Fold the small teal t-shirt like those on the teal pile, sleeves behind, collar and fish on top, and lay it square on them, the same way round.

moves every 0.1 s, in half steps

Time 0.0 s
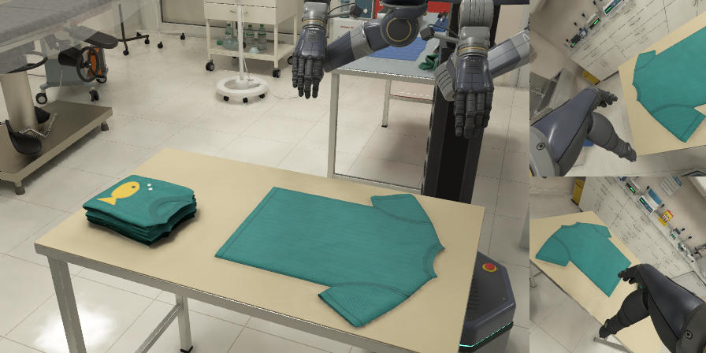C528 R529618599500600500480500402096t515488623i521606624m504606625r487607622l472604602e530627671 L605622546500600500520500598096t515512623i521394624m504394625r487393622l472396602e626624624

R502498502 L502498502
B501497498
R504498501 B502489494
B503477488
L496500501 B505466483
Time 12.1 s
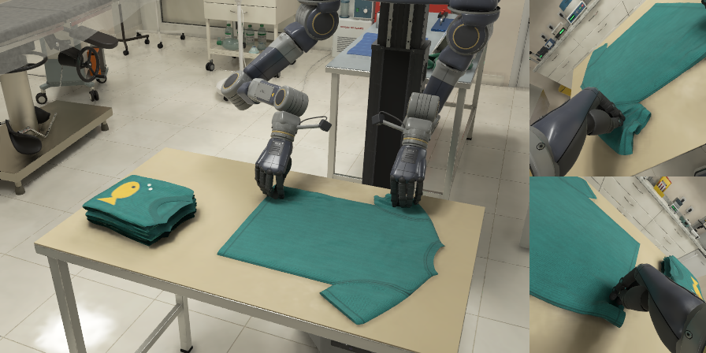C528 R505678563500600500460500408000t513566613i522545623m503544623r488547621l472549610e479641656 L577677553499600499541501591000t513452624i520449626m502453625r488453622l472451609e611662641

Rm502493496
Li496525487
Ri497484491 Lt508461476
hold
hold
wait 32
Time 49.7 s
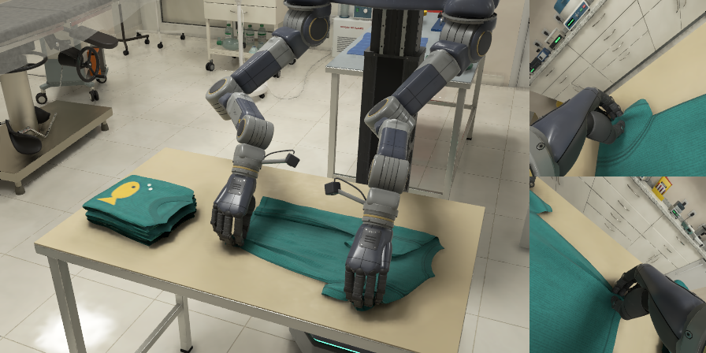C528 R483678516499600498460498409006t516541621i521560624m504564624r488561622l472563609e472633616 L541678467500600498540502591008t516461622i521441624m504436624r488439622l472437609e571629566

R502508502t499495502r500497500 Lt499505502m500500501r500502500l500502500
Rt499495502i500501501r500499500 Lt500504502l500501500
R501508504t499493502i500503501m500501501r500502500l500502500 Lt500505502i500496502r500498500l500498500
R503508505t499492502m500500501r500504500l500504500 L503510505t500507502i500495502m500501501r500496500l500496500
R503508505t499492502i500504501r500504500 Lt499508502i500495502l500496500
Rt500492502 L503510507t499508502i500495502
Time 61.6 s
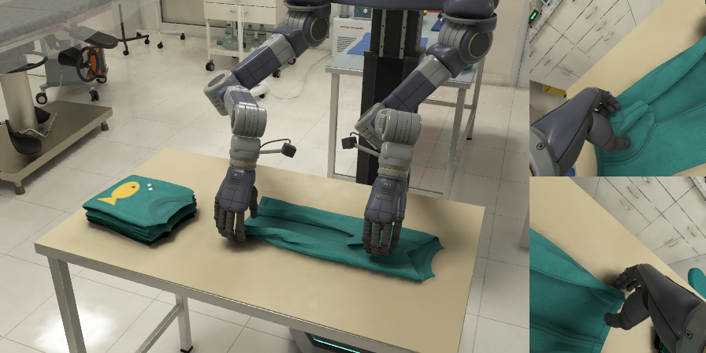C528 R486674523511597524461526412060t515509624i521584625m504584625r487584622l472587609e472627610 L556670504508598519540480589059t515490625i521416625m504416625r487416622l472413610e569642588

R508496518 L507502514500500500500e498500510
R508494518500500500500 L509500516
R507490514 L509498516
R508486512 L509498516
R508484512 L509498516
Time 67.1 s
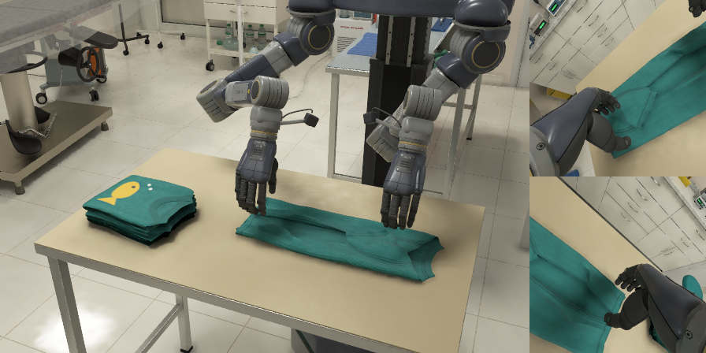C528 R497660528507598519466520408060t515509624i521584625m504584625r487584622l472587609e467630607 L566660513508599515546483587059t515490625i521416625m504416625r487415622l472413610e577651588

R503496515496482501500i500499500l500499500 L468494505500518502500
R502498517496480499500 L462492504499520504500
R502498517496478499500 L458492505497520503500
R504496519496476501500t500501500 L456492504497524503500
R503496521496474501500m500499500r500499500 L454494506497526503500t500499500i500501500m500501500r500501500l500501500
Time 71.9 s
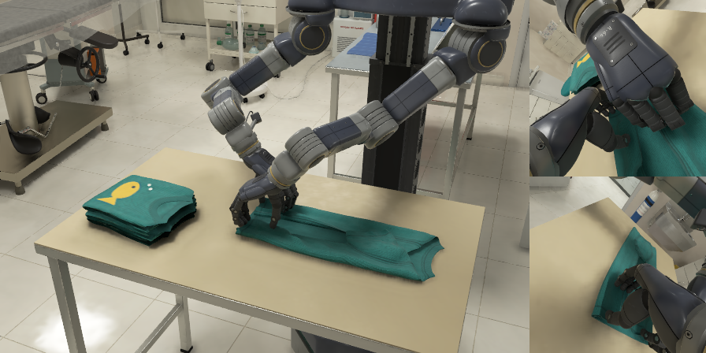C528 R503674549500600500592500460051t515514624i521580625m504580625r487580622l472582609e467637630 L493674527499600500591501459051t515486624i521421625m504420625r488420622l472418610e563634572

R504514499 L504514501
R502506500 L504508501
R502502500
hold
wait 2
R502500500 L502502500
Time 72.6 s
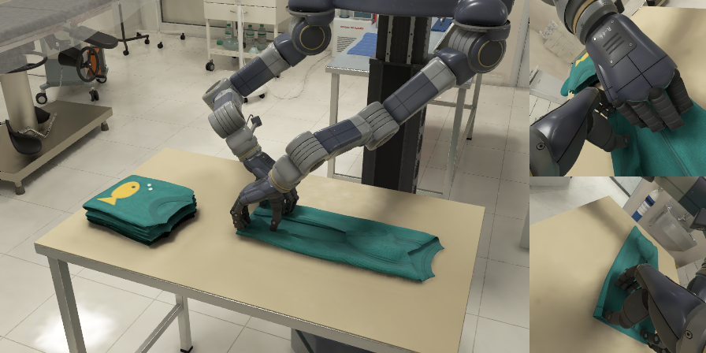C528 R503676549500600500592500460051t515514624i521580625m504580625r487580622l472582609e468638631 L494676527499600500591501459051t515486624i521421625m504420625r488420622l472418610e564635572

R502504500 L502504500
R502506502 L503506503
R502504502 L503506503
R504504501 L502508500
Rm501499500 L502508500
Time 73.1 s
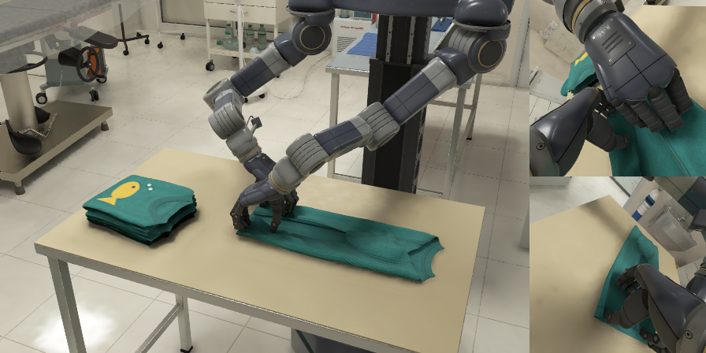C528 R503677549500600500591500460051t515514624i521579625m504580625r487580622l472582609e469638631 L493677527499600500591501460051t515486624i521421625m504420625r488420622l472418610e564635572

R502504500500500498500 Lt500499500
Rt501501500
R502506500
Rr500497500l500497500 Lr500503500l500503500
R502504502t501507500i500496500m500498500r500494500l500494500 Lt501492499i500504500m500502500r500506500l500506500
Rt501514498i500493499m500496499 L504508501t501486498i500507499m500504499
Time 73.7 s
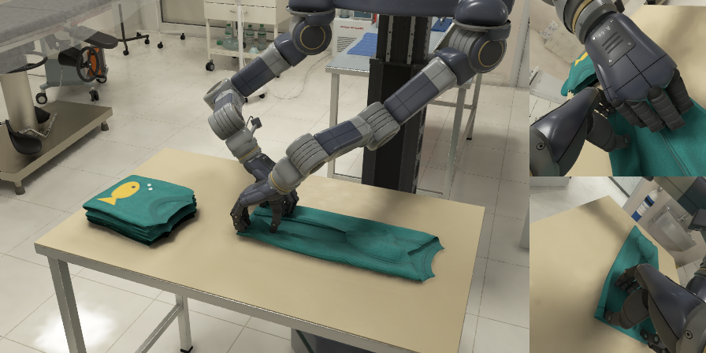C528 R503677549501600500591499459051t515513624i521579625m504579625r488579622l472580609e469639631 L493677527499600500591501460051t515486624i521421625m504421625r488421622l472419610e564635571

Rt501519497i500490499m500495499r500496500 Lt501481497i500510499m500505499r500504500l500504500
Rt501517497i500491499m500495499r500496500l500497500 Lt501484497i500509499m500505499r500504500l500503500
Rt501508499m500495500r500495500l500495500 Lt501492499m500504500r500504500l500505500
R502502500t500501501i500497500 Lt500498500m500503501r500504500
Rt500496502i500500501m500499501r500499500l500498500 L504506501t500503501i500500501m500501501r500501500l500502500
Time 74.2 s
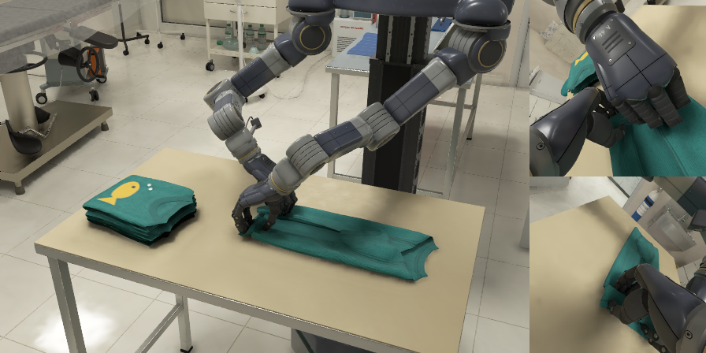C528 R503677549501600500591499459023t516532622i521568624m504571624r488570622l472572609e469639631 L493677527498600500591502460024t516468622i521431624m504428624r488430622l472428610e564635571

Rt499491502i500504501m500502501r500503500l500503500 Lt499509502i500497501m500499501r500498500l500497500
R502504500t499488502i500506501m500503501r500505500l500505500 L504508501500500498500t499512502i500495501m500498501r500495500l500495500
Rt499488502 Lt499511502i500494501m500497501
Rt500489501i500506500m499503500 Lt500510502i500494501
Rt500491501m499503501 Lt500508501i500494500
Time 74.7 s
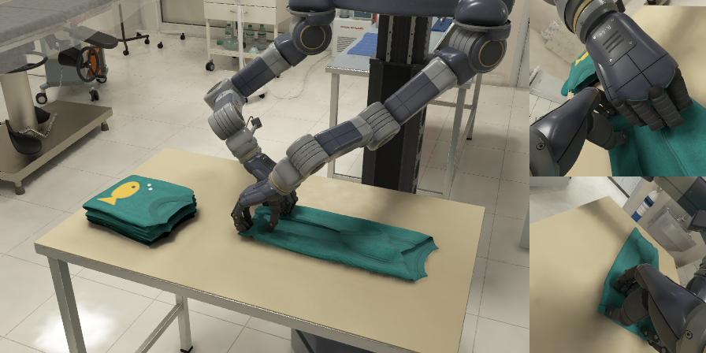C528 R503677549501600500591499459038t515521624i521574625m504574625r488575622l472577609e469639631 L493677527498600500592502460037t515479624i521427625m504426625r488425622l472423610e564635571

Rt501492501i500504500 Lt500507501i500495500m499498501
R500504502t500497501r500498500l500498500 L504508501t500502500i500498500r500502500l500502500
Rt501506500i500497500m500499500r500495500l500495500 Lt501495499i500503500m500500501r500506500l500506500
Rt501515497i500492499m501496499 Lt501488498i500508499m500502499
Rt502523494i500488498m501494498 Lt502481496i500510498m500504499
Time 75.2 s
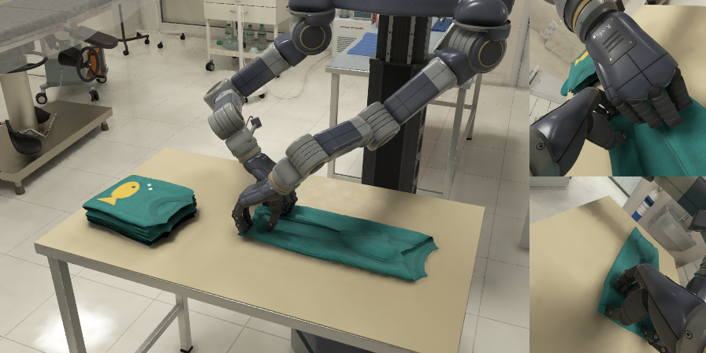C528 R503677549501600500591499459031t515527623i521571625m504573625r488570622l472572609e469639631 L493677527499600500592501460031t515474623i521429625m504427624r488430622l472429610e564635571

R502504500t502521494i500489498m500494498r500498500l500498500 Lt502481496i500510498m500505499
Rt501512497m500495499r500497500l500497500 Lt501486497i500508499m500504500r500501500l500501500
R504502501t500500501i500498500m500497500r500496500l500496500 Lt500495499i500504500r500503500l500503500
Rt499495503i500500501m500499501r500496500 Lt499502501r500504500l500504500
R502504502t499494503i500501501r500497500l500497500 L503506503t499505502i500500501m500501501r500504500l500504500
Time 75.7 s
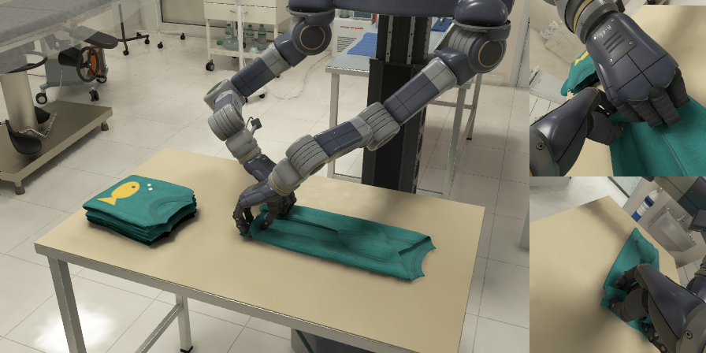C528 R503677549501600500591499459013t516538621i521564624m504567624r488566622l472568609e469639631 L493677527499600500592501460013t516462621i521436624m504432624r488434622l472432610e564635571

Rt500494502m500500501r500497500l500497500 L503508503t499506502i500499501
Rt500495502r500497500 Lt500506502r500502500l500502500
Rt500495502i500502501l500498500 Lm500500501r500502500
Rt500495502m500500501 Lt500504501
Rt500494501i500503501r500501500l500501500 Lt500505501i500498501m500499501r500499500l500499500
Rt500492502i500504501m500502501r500505500l500505500 Lt500508502i500496501m500498501r500495500l500496500
Rt500490502i500505501r500507500l500507500 Lt500509502i500495501r500493500l501494500
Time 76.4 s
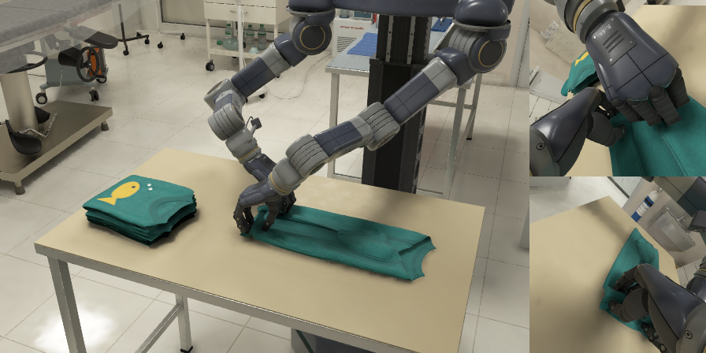C528 R503677549501600499591499459019t515532623i521565625m504567625r488564622l472566609e469639631 L493677527498600500592502460019t515468623i521435625m504433624r488435622l472433610e564635571

Rm500503501 Lt500509501m500497501
Rt500491501i500504501 Lt500508501i500495500
R500506500t500491501 Lt500508501i500497500m500497501
R500504500t500491501i500504501m500502501 L504508501t500508501
Rt500494501i500502500m500500501r500499500l501499500 Lt500504501r500502500l500502500
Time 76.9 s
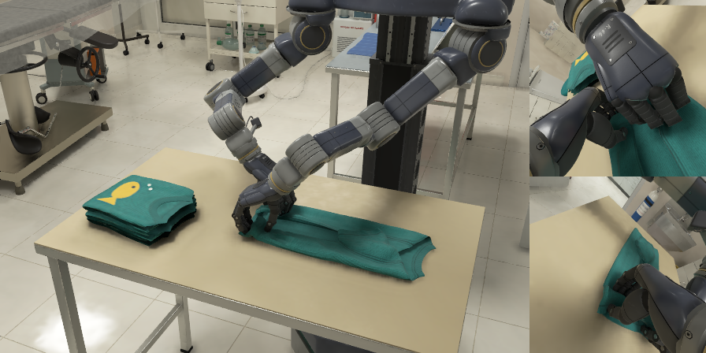C528 R503677549501600500591499459030t515525624i521569626m504569625r488570622l472572609e469639631 L493677527499600500592501460029t515474624i521430625m504431624r488430622l473429610e564635571

Lt501495500i500503500m500500501r500505500l500504500
R502506500t500499500i500499500r500496500l500496500 Lt501486497i500507499m500503500
Rt501505499i500496499m500499499r500494500l500494500 Lt502478494i500511497m500505499
Rt501510498i500494499m500498499 Lt502483495i500509498m500505499r500502500l500502500
Rt501511498i500494499m500498499 Lt501494499i500504499r500502500l500503500
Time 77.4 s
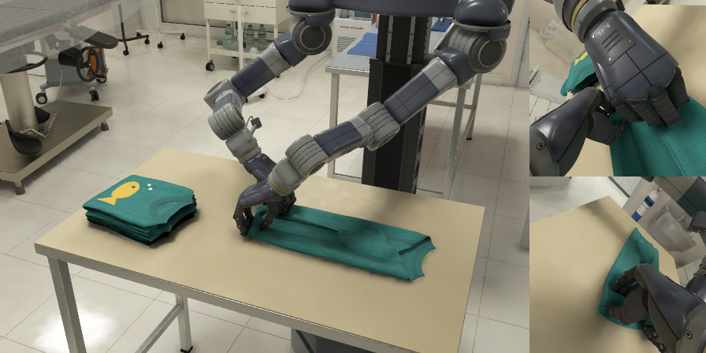C528 R503677549501600500591499459026t515527624i521566625m504568625r488564622l472566609e469639631 L493677527499600500592501460008t516459620i521437624m504435623r488436622l473433610e564635571

R502504500t501509498 Lt500502502i500501501m500501501r500502500
Ri500497500m500498500r500498500l500498500 L506506501t499504502i500500501r500502500l500503499
Rt500500501i500499500m500499500 L506508501t499505501r500502500
Rt499497501r500498500l500498500 Lt499504501m500501501r500503500l500503500
R502504502r500498500l500498500 L504510501t499504501i500499500
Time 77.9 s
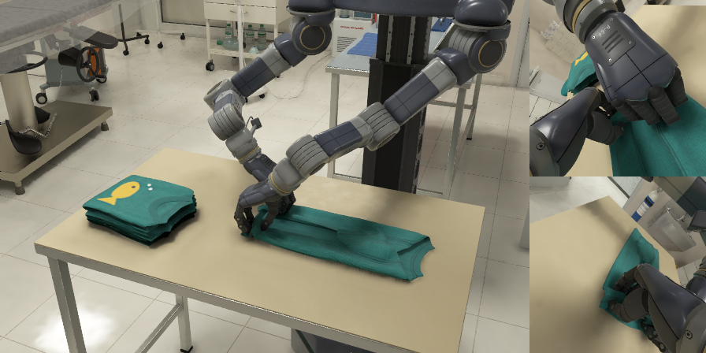C528 R503677549501600500591499460015t516534623i521563625m504565624r488562622l472564609e469639631 L493677527498600500592502460012t516463622i521437625m504436624r488439622l473437609e564635571

R502506502t499497501m500500501r500498500 Lt499504502m500500501
Rt500497502i500501501
Rt500496502 Lt500504501
Rt500496501 Li500499500
R500506500i500502500r500501500l500501500 L506510501t500505501m500499501r500499500l500498500
Rt500495501i500503500m500501500r500504500l500505500 Lt500507502i500498501m500498501r500495500l500495500
Rt500495501i500504500r500506500l500507500 Lt500507502m500497501r500493500l500493500
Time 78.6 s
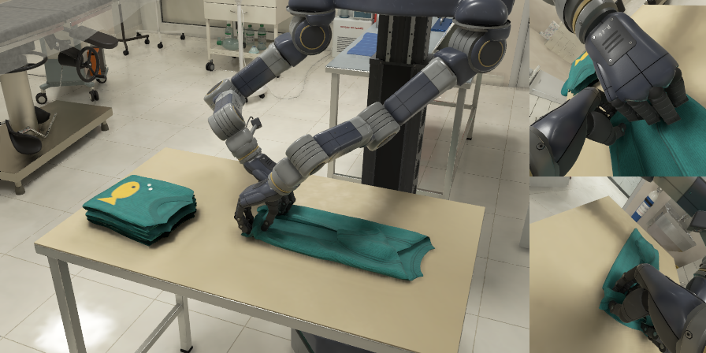C528 R503677549501600499591499460017t515532623i521563625m504565625r488561622l472563609e469639631 L493677527498600500592502460015t515466623i521435625m504436624r488439622l473437609e564635571

Rt500495501m500502500 Lt500508501
Rt500494501i500503501m500502501 Lt500508501i500499500m500497501
Rt500494501i501503501 L504510501t500509502
R500504502t500493502r500501500 Lt500508502i500498500m500497502
Lt500508502
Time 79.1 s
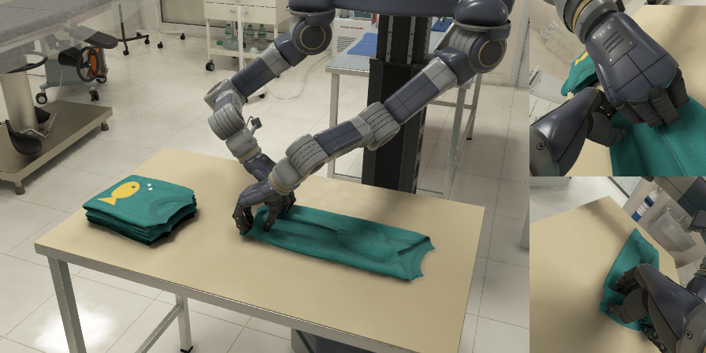C528 R503677549501600500591499459022t515529624i521566625m504566625r488566622l472569609e469639631 L493677527499600500592501460021t515471624i521434625m504435625r488433622l473431609e564635571

Rt500494502i500503501 Li500499500m500497502
Rt500498500i500501500r500497500l500497500 Lt500503501i500501500m500498501r500503500l500503500
Rt500506499i500497500m500498500r500494500l500494500 L506508501t500496499i500504499m500501500r500506500l500506500
R500504500500500500500t501512497i500493498m500496499l500494500 L506508501502500500500t501489497i500507498m500502499
Rt502519494i499489497m500495498 L504506501t502482494i500510497m500505498
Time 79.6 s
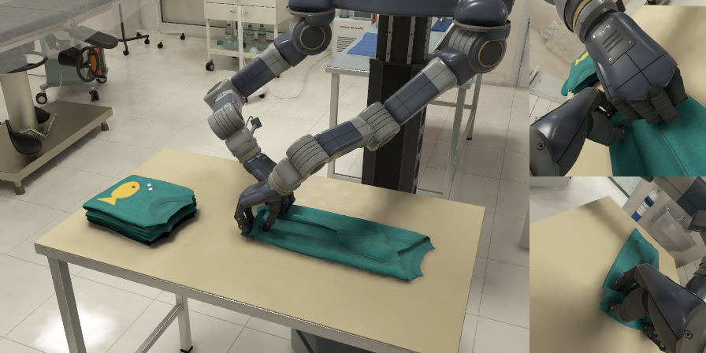C528 R503677549501600500591499459014t515535623i521563625m504564625r488562622l472563609e469639631 L493677527498600501592502460014t515466623i521438624m504436624r488438622l473437609e564635571

Rt502520493i499489497m500494498r500498500l500498500 Lt502481493i500509497m500505498
Rr500498500 Lt502486495r500501500
Rl500499500 Li499507498l500501500
R502504500t502512496i500491497m500496499r500498500l500498500 L503504503m500503500r500501500
Rt502511496 Lt501489496m500504500r500501500l500502500
Rt501510496r500498500l500498500 Lt501488496i500508498r500502500
R502504502500500500500t501511496m500495499r500498499 L504506501
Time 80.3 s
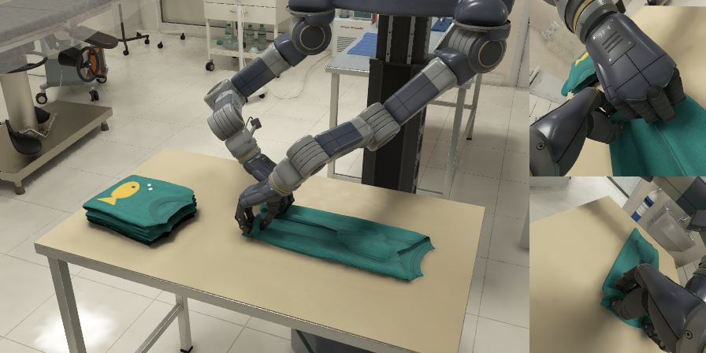C528 R503677549502600499591498459006t516541622i521560624m504561624r488559622l472560609e469639631 L493677527498600501592502460005t516459621i521440624m504439624r488441622l472439609e564635571

Rt502513495i499490497 Lt501487495i500509498m500505499r500502500l500501500
Rl500499500 Lr500502500l500502500
Rt502514495r500498500
Ri500489496m501495498l500499500 Lt502486495i500510497m500505499r500502500
Ll500501500
Rt502515494m501494498l500499500 Lm501505499
Lt501485494m501506499r500502500l500501500
L504506501
Li499511496l500501500
Lt501484494m500506498
R502504500 L506506501
hold
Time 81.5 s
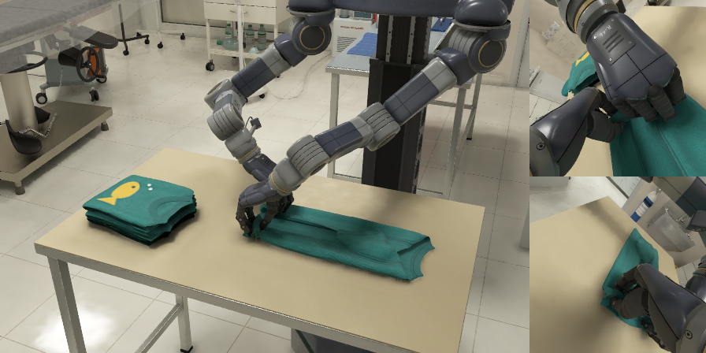C528 R503677549502600499591498459005t516541622i521560625m504560625r487557622l472558609e469639631 L493677527498600501592502460004t516460623i521441625m504440625r488444622l472443609e564635571

L504504501r500502499l500501500
Lt501484493
L504506501
hold
Lr500501500
hold
R502502502 L504504501
R502494500 L504496501500500500500
R504484501501500504500r500498500 L506486501502500502500
R506476499 L506478499
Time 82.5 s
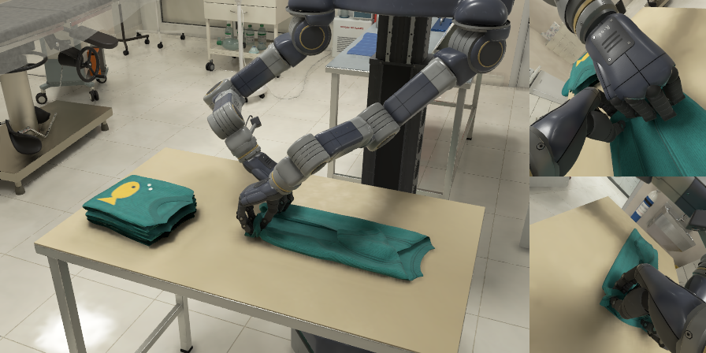C528 R503676549501600500591499459005t516541622i521560625m504560625r487557622l472558609e469638631 L494676527497600501592503460004t516459622i521441625m504440625r487445622l472444609e564636572

R506470499503500505500i499488496l501499500 L506470499501500504500m500507498
R508468500503500505500 L508466500501500504500
R511466498503500507500 L509466498503500505500i499512496
R513464497503500507500m500494498 L512464494503500507500t501483493r500501500
R513462495503500507500 L516462493503500507500
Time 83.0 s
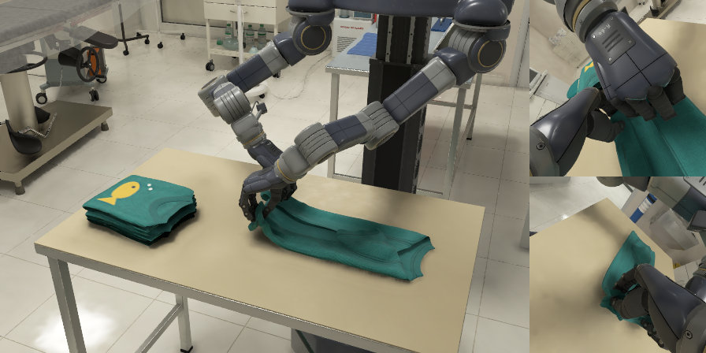C528 R505667548495600502591505459004t516541622i521560625m504560625r487556622l473557609e465634626 L495667526493600503591508460004t516460622i521441625m504440625r487445622l472444609e564635572

R518460494503500505500 L520460494503502505500l500501500
R523458491503500507500t502516494e485470466 L522458493503500507500r500502499
R527458490503500507500e484466462 L525458489503500507500
R529460488503500507500i499488496 L527460488503500507500
R534460487503500507500t502516493m500494498r500498500l500499500 L532460487505500507500
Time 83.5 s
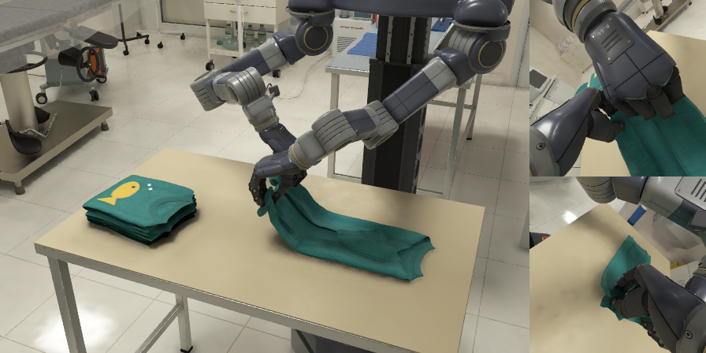C528 R510656545489599505591512460004t516541623i521560625m504560625r487556622l473557609e462626617 L501656523487599505591515460004t516459623i521441625m504440625r487446622l472445609e563634570

R538460484502500509500 L536460486505500507500e496488489
R541462483504500509500t502517493m500493498 L541462483505500507500e497488487
R543466481505500507500i499488496 L543464481505500507500e500490482
R548470478505500507500 L546468478503500507500e503494478
R552472477504500509500i500487496r500499499l500499500 L550472477502500509500e503494476
